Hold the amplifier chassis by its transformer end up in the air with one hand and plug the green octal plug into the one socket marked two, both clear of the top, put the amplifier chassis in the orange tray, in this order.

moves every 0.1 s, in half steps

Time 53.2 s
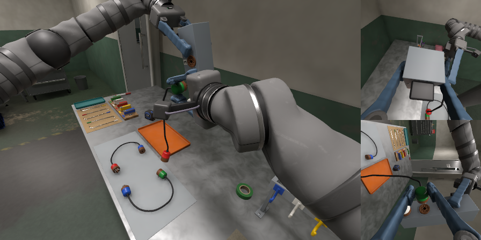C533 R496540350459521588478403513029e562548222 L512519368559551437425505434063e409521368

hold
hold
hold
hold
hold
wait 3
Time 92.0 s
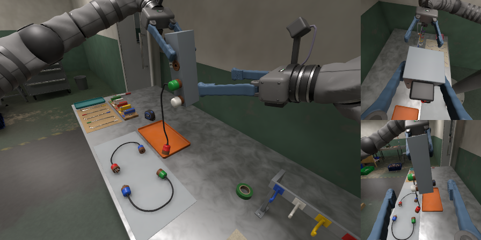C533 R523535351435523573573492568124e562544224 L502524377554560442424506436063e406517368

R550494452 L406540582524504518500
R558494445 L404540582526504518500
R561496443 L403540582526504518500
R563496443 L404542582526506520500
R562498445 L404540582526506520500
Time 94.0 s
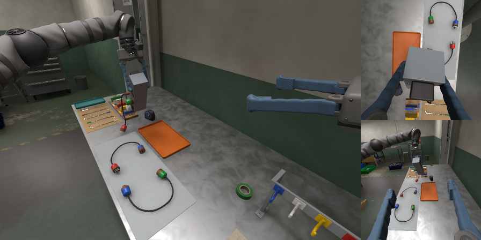C533 R545534332435523573573492568124e564544208 L454571423516597480414504449063e391521372

L565588485515506511500
L569586484515508513500
L571584484517508513500
L571584484517508513500
L571586486517508513500
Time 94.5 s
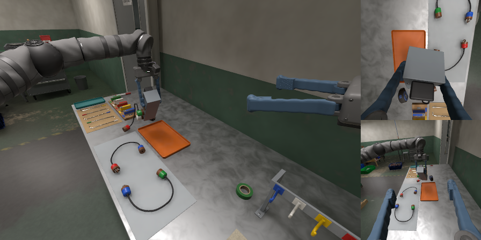C533 R545534332435523573573492568124e564544208 L467588420507599489412502453063e398528373

L571584484517508513500
L571584484517508513500
L567578486515508513500
L561570487513508513500
L547556490511506511500
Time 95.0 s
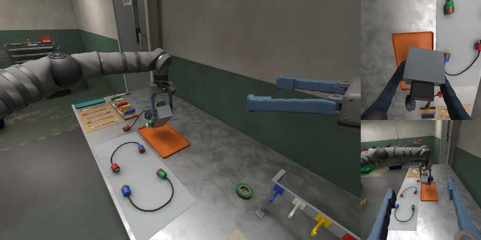C533 R545534332435523573573492568124e564544208 L480604418499600498409498458063e412535370

L535540491509504507500
L522522496
L510510499
hold
L502498500504500502500
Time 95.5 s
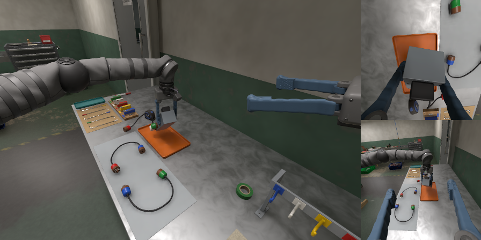C533 R545534332435523573573492568124e564544208 L484609417497600501409497459063e418538368

L500496500
hold
hold
hold
L500502500502500502500
L498510502504500504500
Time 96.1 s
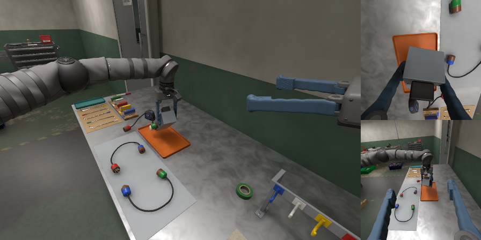C533 R545534332435523573573492568124e564544208 L484609417497600502409498459063e418538368

L498522504508500505500
L496534504511500507500
L495544506515502509500
L493550511519502510500
L493552515523502512500
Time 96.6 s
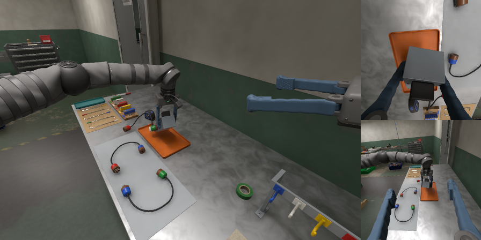C533 R545534332435523573573492568124e564544208 L483616418492599508409496460063e418541368

L491552517527500514500
L492550519533500515500
L492550519538500517500
L492552519540500517500
L493554517542500519500
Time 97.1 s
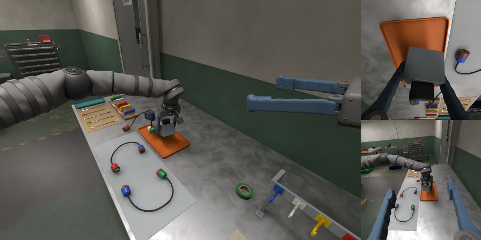C533 R545534332435523573573492568124e564544208 L481626421483594529409496459063e420545367

L495558512542500519500
L497558508542500519500
L498558502540500517500
L500554498536502517500
L500546498529502514500
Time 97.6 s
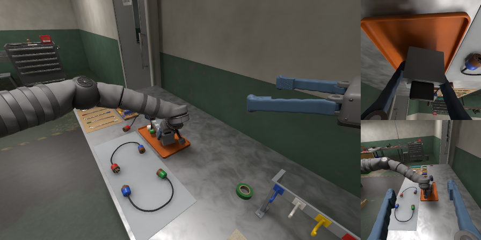C533 R545534332435523573573492568124e564544208 L481637423472580553410497457063e427551363

L502536496523500510500
L502526498515500507500
L502516498510500505500
L500510498
L500504498
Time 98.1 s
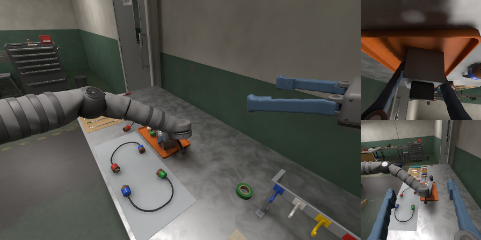C533 R545534332435523573573492568124e564544208 L481642423468572562410497457063e431556360

hold
hold
L500504498498500502521
hold
hold
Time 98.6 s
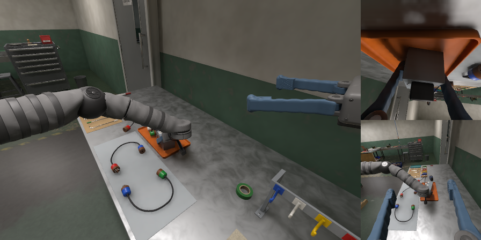C533 R545534332435523573573492568124e564544208 L481643423469572562410497457079e431556360

hold
L498498500
L500494498
L501486494
L507474485
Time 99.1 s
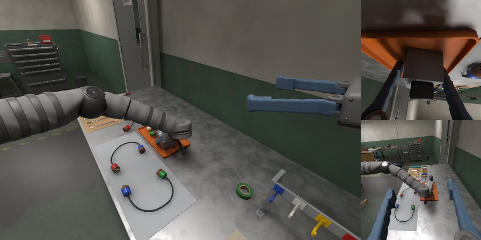C533 R545534332435523573573492568124e564544208 L481642422468572562410497457084e431556360

L510462479
L516446471
L517434466
L519418462
L519406462
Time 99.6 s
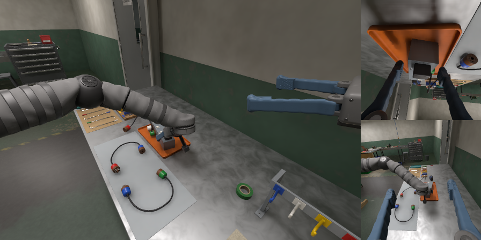C533 R545534332435523573573492568124e564544208 L484630416468572562410497457084e431548361

L519392462
L519384464
L517388468
L514400473
L510422479
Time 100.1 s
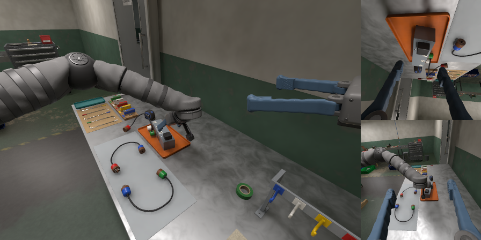C533 R545534332435523573573492568124e564544208 L487610410469572562410497458084e431533360

L507442483
L505466490
L502482496500500500500
hold
hold
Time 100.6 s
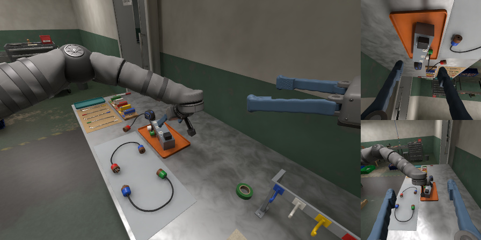C533 R545534332435523573573492568124e564544208 L488604408468572562410497457084e431528359

hold
hold
hold
hold
hold
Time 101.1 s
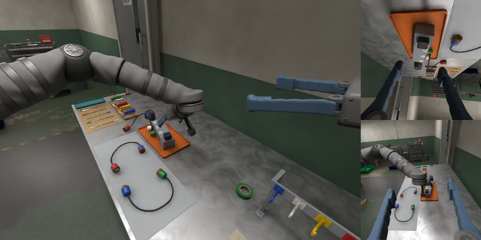C533 R545534332435523573573492568124e564544208 L488604409469572562410497457084e431528359

hold
hold
hold
hold
hold
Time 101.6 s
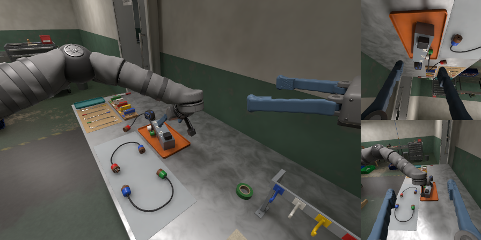C533 R545534332435523573573492568124e564544208 L488604409469572562410497457084e431528359

done
